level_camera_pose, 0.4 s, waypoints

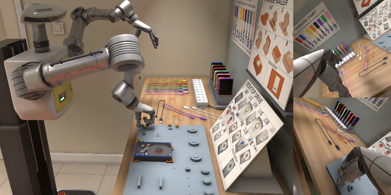R -22 640 1186, 2 100 1, 91 -2 41, 0, tips 18 38 122, 19 63 123, 7 47 78, -11 44 69. L -18 326 1559, 0 100 0, -100 0 9, 104, tips 9 10 133, 25 -112 135, 6 -113 135, -11 -113 131. Base. Camera 662, -1 38 92, 100 2 0
R494660547502600501591498541000t500500500i500500500m500500500r500500500 L495582640500600500400500509104t500500500i500500500m500500500r500500500 B500500500

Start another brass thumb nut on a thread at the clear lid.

R494655544502600501591498541000t501507498i501493498m500501496r500501496
